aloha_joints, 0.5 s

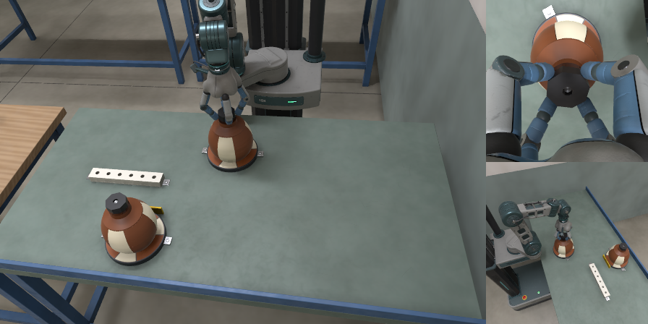R joints 49 -57 -17 129 -1 69 -101, 400 -90 1033, -1 1 -100, -35 94 1, 50, tips 0 -35 157, 37 0 157, 0 33 157, -31 0 157. Torso joints 593. Base. Camera 1253 164 1785, -65 -17 -74, -16 98 -9
[0.862, -0.999, -0.303, 2.249, -0.023, 1.200, -1.771, 0.31, 0.000, -0.035, 0.157, 0.037, 0.000, 0.157, 0.000, 0.033, 0.157, -0.031, 0.000, 0.157, 0.593, 0.000, 0.000, 0.000]

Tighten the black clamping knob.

[0.772, -0.858, -0.354, 2.292, -0.034, 1.204, -0.763, 0.20, 0.000, -0.020, 0.152, 0.014, 0.000, 0.148, 0.000, 0.009, 0.147, -0.009, 0.000, 0.147, 0.593, 0.000, 0.000, 0.000]
